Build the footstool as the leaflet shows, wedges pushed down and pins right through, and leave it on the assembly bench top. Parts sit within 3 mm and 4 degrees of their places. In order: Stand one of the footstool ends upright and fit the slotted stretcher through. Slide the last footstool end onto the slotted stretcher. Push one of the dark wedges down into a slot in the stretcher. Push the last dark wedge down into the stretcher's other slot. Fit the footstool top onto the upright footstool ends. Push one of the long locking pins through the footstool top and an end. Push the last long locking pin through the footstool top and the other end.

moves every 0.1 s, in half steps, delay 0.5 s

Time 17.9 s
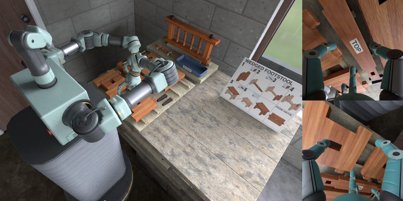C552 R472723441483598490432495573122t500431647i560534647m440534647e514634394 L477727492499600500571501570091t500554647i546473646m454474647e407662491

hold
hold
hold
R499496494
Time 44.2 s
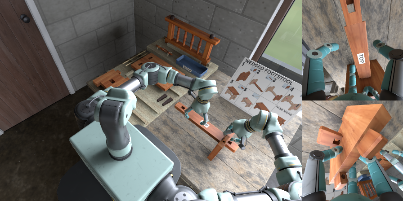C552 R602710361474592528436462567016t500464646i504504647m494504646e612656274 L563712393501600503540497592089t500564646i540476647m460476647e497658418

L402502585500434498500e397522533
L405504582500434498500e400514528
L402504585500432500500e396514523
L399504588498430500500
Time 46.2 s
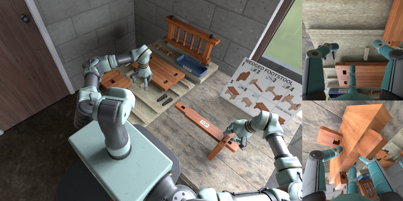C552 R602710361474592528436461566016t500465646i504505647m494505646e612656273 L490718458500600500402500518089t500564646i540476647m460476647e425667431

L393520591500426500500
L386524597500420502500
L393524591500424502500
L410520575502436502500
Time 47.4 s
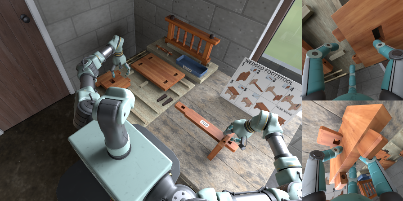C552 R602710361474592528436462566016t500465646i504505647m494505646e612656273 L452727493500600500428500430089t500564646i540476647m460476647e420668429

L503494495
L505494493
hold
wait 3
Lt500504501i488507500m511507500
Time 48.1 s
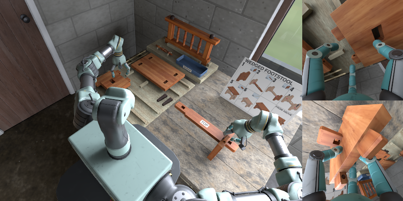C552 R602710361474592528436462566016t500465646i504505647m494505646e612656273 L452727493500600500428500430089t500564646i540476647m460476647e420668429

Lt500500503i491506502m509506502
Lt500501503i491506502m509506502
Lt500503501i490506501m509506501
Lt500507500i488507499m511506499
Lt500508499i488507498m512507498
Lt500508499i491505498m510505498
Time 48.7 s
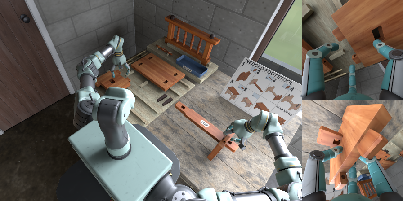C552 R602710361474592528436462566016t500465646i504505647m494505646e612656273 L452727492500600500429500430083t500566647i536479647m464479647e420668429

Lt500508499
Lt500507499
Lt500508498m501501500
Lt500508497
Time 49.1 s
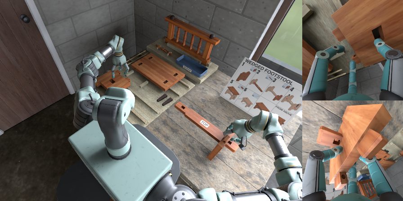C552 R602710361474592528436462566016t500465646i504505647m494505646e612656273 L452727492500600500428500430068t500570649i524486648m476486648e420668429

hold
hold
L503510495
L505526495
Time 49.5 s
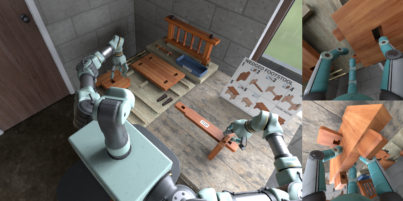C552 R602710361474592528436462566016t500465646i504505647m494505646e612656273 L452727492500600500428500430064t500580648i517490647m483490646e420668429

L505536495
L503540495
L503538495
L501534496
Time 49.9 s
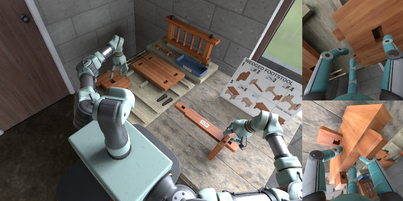C552 R602710361474592528436462566016t500465646i504505647m494505646e612656273 L452727493500600500428500430068t500587645i517490647m483490647e420668429

L501524496
hold
hold
hold
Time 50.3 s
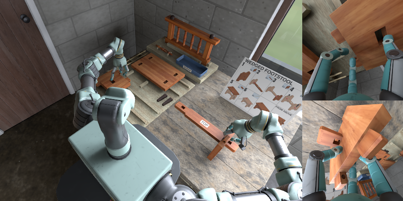C552 R602710361474592528436462566016t500465646i504505647m494505646e612656273 L452732492499600500428499430068t500587645i517490647m483490647e421671429

hold
Lt500494501
Lt500485504
Lt500470508
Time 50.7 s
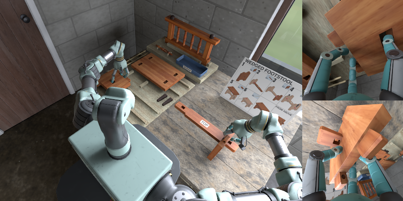C552 R602710361474592528436462566016t500465646i504505647m494505646e612656273 L453736492500600500428500430068t500587645i517490647m483490647e422673429

Lt500469506
Lt500466503
Lt500466502i500504500m500504500
Lt500466500i499510499m501510499
Lt500466499i498517497m502516497
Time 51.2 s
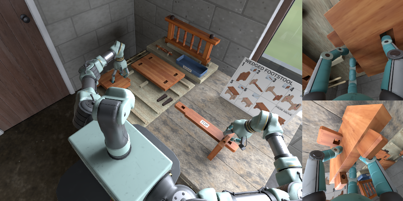C552 R602710361474592528436462566016t500465646i504505647m494505646e612656274 L453737492499600500429499430063t500579647i517490647m483490647e422673429

Lt500466498i495519495m505519495
Li491520493m508520493
Li491521493m509521493
hold
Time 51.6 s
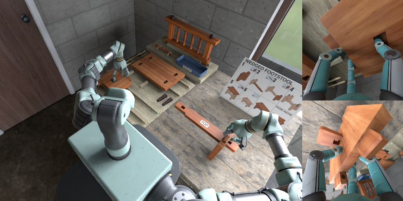C552 R602710361474592528436461566016t500465646i504505647m494505646e612657274 L452736492499600500429499430059t500564650i517483648m483483648e422672429

hold
L501472496
L503446493500502500500
L517412482505516493500
L530388467510530488500
R501500494 L546376447512546479500
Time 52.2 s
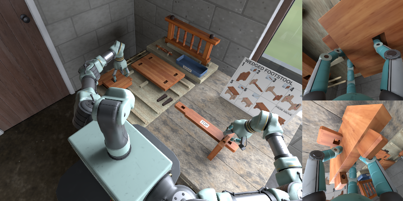C552 R602710361474592528436462566016t500465646i504505647m494505646e612657274 L453736492500600500428500430058t500563650i516482648m483482648e421673429

L557378434515556474500
L564388427514560468500
L569400421512560462500
L572408419511558459500
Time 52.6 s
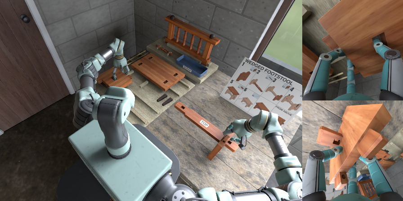C552 R602710361474592528436462567016t500465646i504505647m494505646e612656273 L455727491503600502425504434058t500563650i516482648m483482648e417669428

L574414418510558455500e459482482
L576418418508558453500
L576422418508556451500
L578432419503554450500
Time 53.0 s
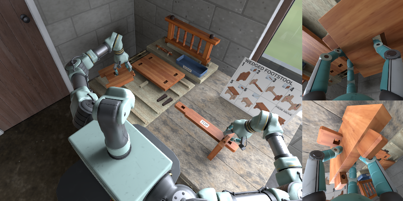C552 R602710361473592528436461566016t500465646i504505647m494505646e612656273 L464710482520598507411522460058t500563650i516482648m483482648e406664425

L581440421501552449500
L584454424495552448500
L586464426490550447500
L586474428486550446500
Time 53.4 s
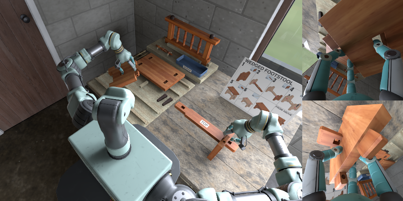C552 R602710361474592528436462566016t500465646i504505647m494505646e612657273 L477698469545589502411545490058t500563650i516482648m483482648e399661422

L589480429484548446500
L593488428482546447500
L599496429480546445500
L609510427476544446500
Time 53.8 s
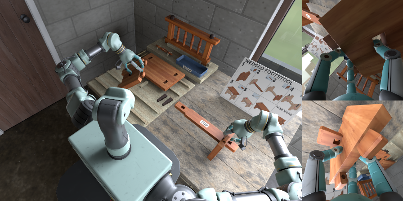C552 R602710361474592528436462566016t500465646i504505647m494505646e612657273 L490691458566573485428568512058t500563650i516482648m484482648e399664421

L619524427472542447500
L625536427468538450500
L628546429467536454500
L619546435471530459500
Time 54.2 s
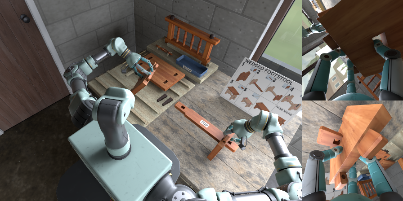C552 R602710361474592528436462566016t500465646i504505647m494505646e612657273 L504689446578550461454587519058t500563650i516483648m484483648e408675423

L604542442474526465500
L571526460483516477500
L540512475
hold
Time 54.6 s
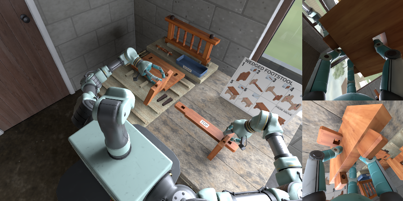C552 R602710361473592528436462566016t500465646i504505647m494505646e612656273 L523693435576520439483598511058t500564650i516483648m484483648e427690423

hold
hold
hold
hold
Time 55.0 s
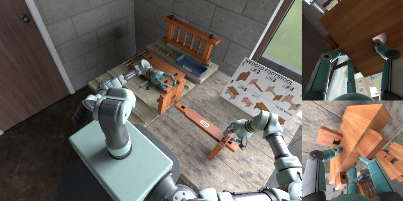C552 R602710361473592528436461566016t500465646i504505647m494505646e612656273 L536698428570501429499600501058t500564650i516483648m484483648e443697421

L505508493499500496500
L508522488499502494500
L511538485
L511544483
L511538483500500498500
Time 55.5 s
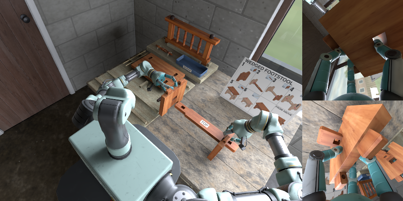C552 R602710361473592528436462566016t500465646i504505647m494505646e612656273 L536699428570501429499600500058t500564650i516483648m483483648e444697420

L511528483
L511514485
L511504485
L511498485
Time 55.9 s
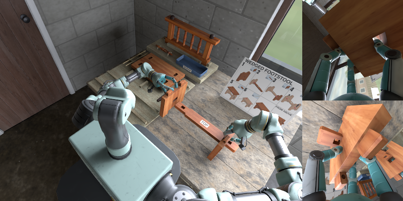C552 R602710361473592528436461566016t500465646i504505647m494505646e612656273 L538703427570499428501600500058t500564650i516483648m484483648e446699419

L511496485
L507498486
L506502489
hold
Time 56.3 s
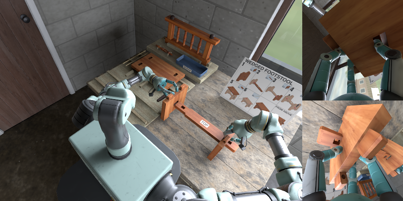C552 R602710361473592528436462566016t500465646i504505647m494505646e612656273 L539708425570498428502600500058t500564650i516483648m483483648e448701418

hold
hold
Lt500492501i501511498m500511498
Lt500521494i500515497m501516496
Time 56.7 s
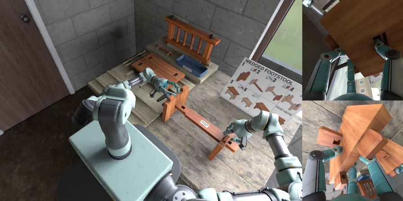C552 R602710361473592528436462566016t500465646i504505647m494505646e612656273 L541708423570498428502600500058t500564650i516483648m483483648e448702417

Lt500525492i498517495m503517495
Lt500525491i496517494m505518494
Lt500513495i496517494m505518493
Lt500507498i497516495m506516494
Lt500504500i498513497m506513495
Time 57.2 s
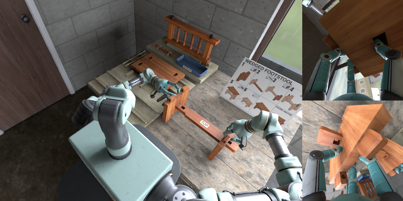C552 R602710361474592528436462566016t500465646i504505647m494505646e612656273 L541708423570498428502600499059t500566649i516483648m483484648e448702417

hold
hold
hold
L498520498
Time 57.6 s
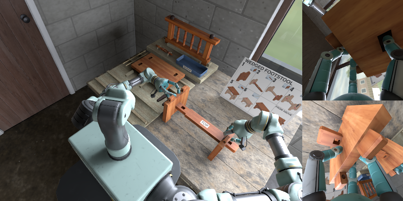C552 R603710360474592528436462566016t500465646i504505647m494505646e612656274 L542706423569497428504600499065t500586643i516493645m483494646e449702417

hold
hold
R493502506500500498500 L496516499508498510500
R490502508497500497500 L496514501516498519500
R490502510495500495500 L494510501524498525500
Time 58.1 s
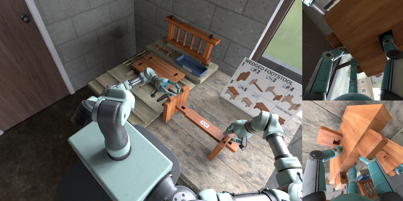C552 R602710360474592528436462567016t500465646i504505647m494505646e612657274 L542706423569497428504600499065t500586645i516493646m483494646e449702417

L495508503527500529500i501494501m501493501e485476518
L494506501527500529500t500502499i502491502m501490502e488474519
L494498501524500527500i503490502m501488502
R498500498502500502500 L496478501518500518500i503497501m501495500
L496468501i502504500m500503499
L489470506i499506499m499507499
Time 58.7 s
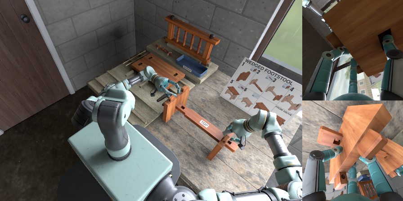C552 R602710361476594526435465567016t500465646i504504646m494504646e612656276 L542705423570507429497600506065t500587645i516493646m483494646e447699419

L481476516i498506499m499507499
L471484527
L466490532
L473494524
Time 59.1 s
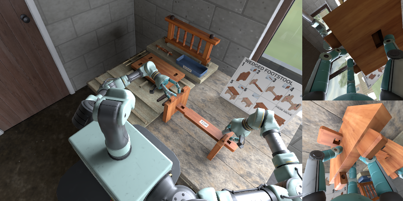C552 R601710362476594525435466568016t500465646i504504646m494504646e612656276 L541706423568524430484597518075t500588644i518484648m484482648e445695422

hold
hold
hold
hold
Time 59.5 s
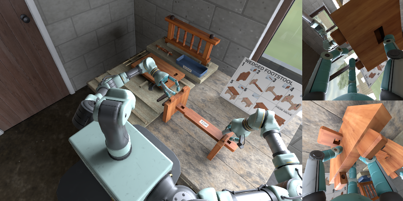C552 R601710362476594525435465568016t500465646i504504646m494504646e612656276 L538703426567526431483597519070t500588644i517490647m483489647e443692424

hold
hold
hold
hold
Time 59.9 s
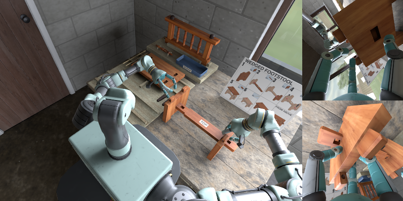C552 R601710362476594525435465568016t500465646i504504646m494504646e612656276 L536702429567526431483597519069t500588644i517490647m483490647e442691424

L497498497
hold
hold
L500498498
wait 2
L498518500487500488500
L497540503474500477500
L493562506461500463500
L495570505456500457500
L502560498461498462500
L511544485471498472500
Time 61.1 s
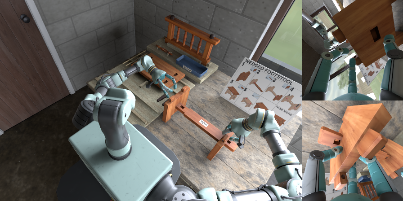C552 R601710362476594525435465568016t500465646i504504646m494504646e612656276 L535702429567525431483597519069t500588644i517490647m483490647e442692424

L519522475
L526510468492500493500
L533502462
L538498457
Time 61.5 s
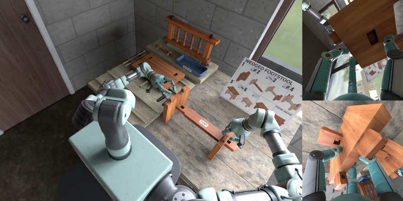C552 R601710362476594525435465568016t500465646i504504646m494504646e612656276 L535711430569500428500600500069t500588644i517490647m483490647e450699419

L543496454
L545496451
L545496451
L543496452
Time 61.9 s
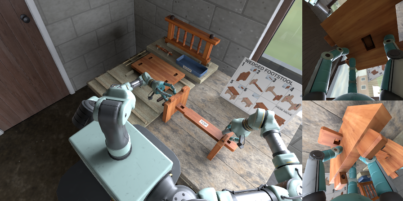C552 R601710362476594525435465568016t500465646i504504646m494504646e612656276 L538715427569486429509599490069t500588644i517490647m483490647e454703416

L538498457
L529498465
L524496468t500499500
L521496473
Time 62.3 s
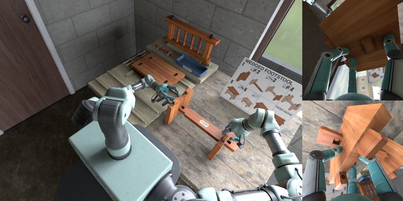C552 R601710362476594525435465568016t500465646i504504646m494504646e612656276 L544715422569487429509599491070t500589644i517490647m483490647e455706414

L516496478
L513496483
L505496493
L496496501
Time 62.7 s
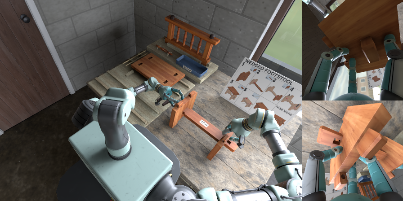C552 R601710362476594525435465568016t500465646i504504646m494504646e612656276 L549715416569487429509599491070t500589644i517490647m483490647e457708412

L483496514497500497500
L471496525
L471496525
hold
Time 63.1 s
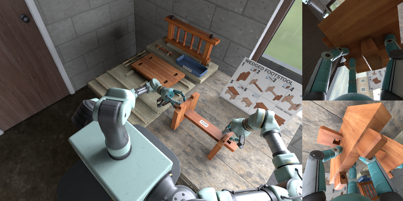C552 R601710362476594525435465568016t500465646i504504646m494504646e612656276 L551715414569487429509599491070t500590643i517490647m483490647e457709411

hold
hold
hold
hold
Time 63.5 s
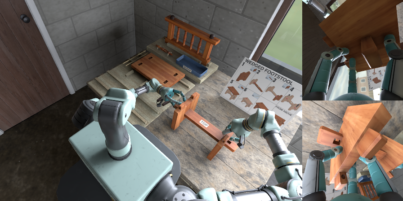C552 R601710361476594525435465568016t500465646i504504646m494504646e612656276 L549715416569486429510599490069t500588644i517490647m483490647e456708412

Rt500486501i500500497m498501498
Rt500482502i507504500m493504500
Rt500475500
Rt500475498i507504500m493505500
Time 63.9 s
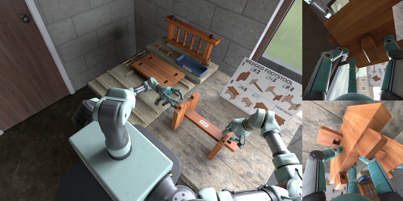C552 R601710362476594525435465568016t500465646i504504646m494504646e612656276 L547715417569486429510599489069t500588644i517490647m483490647e456707412

Rt500481498i508504500m491505500
Rt500488499i509504500m490505501
Rt500492500i510505501m492504501
Rt500493500i508503501m495502501
Rt500493500
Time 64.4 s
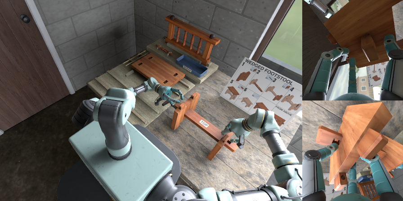C552 R601711362476594526435465567038t500444647i509507646m489508646e612656276 L547715418569486429510599489069t500588644i517490647m483490647e456707412

Rt500493499
Rt500492498
Rt500492498
Rt500492498
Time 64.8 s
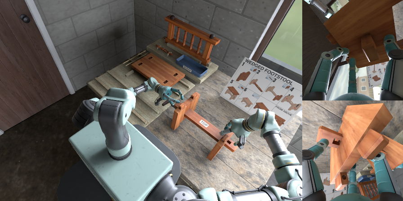C552 R601711362475593526435464567065t500426646i519512646m479513646e612656276 L547715417569486429510599489069t500588644i517490647m483490647e456707412

Rt500493498
R498494498t500492497 L496496501t500486503i506496500m494497500
R498470498t500492496 L478494519t500473503
R498442498t500492496 L456492540t500474502
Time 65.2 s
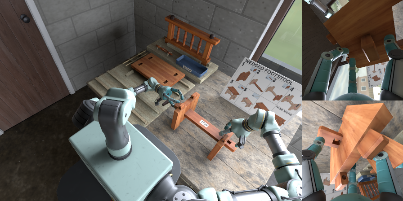C552 R601711362475593526435464567074t500417644i523513647m478513646e612656276 L547715417569486429510599489069t500588644i517490647m483490647e456707412

R498410500t500493496 L434492564t500478500
R497392505499504504500 L420490575505500503500t500494500i497502499m502501500
R493396516498512511500 L424484574522500518500t500489500i488507495m511506496
R490414527498522519500 L436488561540500534500t500490500i490506496m510506496e455440545
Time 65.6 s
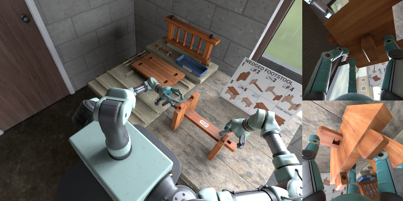C552 R601710362475593526435464567081t500406641i523513647m478513646e612656276 L547715418569486429510599489067t500580646i519489647m481489647e456707413

R488436538497530525500 L456492542550500540500t500490500i493504496m508505496
R487452544496536529500 L471496527550500540500t500498500i509495503m492495503
R486460548493538534500 L481500516547500539500t500492500
R486464548493538534500 L487502513547502539500t500488500
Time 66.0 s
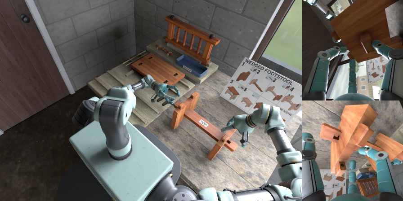C552 R601698362475593526436464568086t500398637i523513647m478513646e612649277 L538714427569487429509599490056t500558647i521488647m479487647e453701418

R485464551492538537500 L486504511550502540500t500488500m496498501
R485464551491536535500 L487506513550502542500t500488500
R486464548490536537500 L487510513550502542500t500490499i500500499m500501499
R486464548487536536500 L488514513548502541500t500489496i486508493m514509493
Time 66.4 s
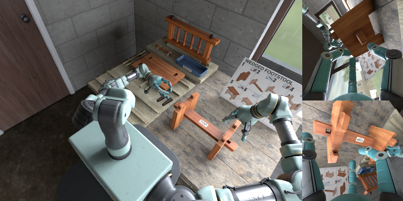C552 R600688368468590529452458577086t500398636i523513647m478513646e612647282 L531714434568518429490598514043t500549647i517490645m483490645e444693423

R486466548488534538500 L490516510547504539500t500497500i501500500m499500500
R486466548485534536500 L490516508545504537500t500497500i496502499m504502499
R484464549486534538500 L490518508545504539500t500490497i491505496m509505496
R484464549484532538500 L490522508545504539500t500501500i503498501m497498501
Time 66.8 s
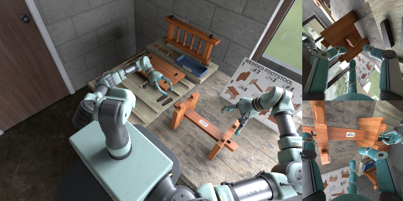C552 R597683376457584532477455586086t500398636i523513647m478513646e610647290 L529717437560549437470587539042t500534647i523487647m477487647e440686427

R484464549484532538500 L490526510546504541500t500502502i508496503m492495503
R486466546483530536500 L490530510546506543500
R489474533488522527500 L490534510549506545500
L490538510549506545500
